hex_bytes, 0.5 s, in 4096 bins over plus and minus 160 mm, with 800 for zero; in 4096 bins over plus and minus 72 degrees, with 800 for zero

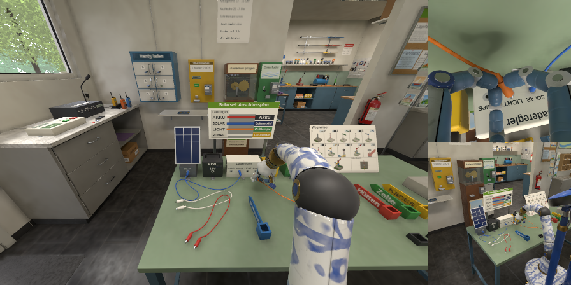R 228 509 592, -21 90 38, -84 -36 40, 8, tips 0 -12 131, 12 8 133, -10 0 132. Base. Camera 1328, 0 45 90, 100 0 0

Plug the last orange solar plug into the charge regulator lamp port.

7A690BA7C78775AAE8FF280080C7FA800800800810808803800800800
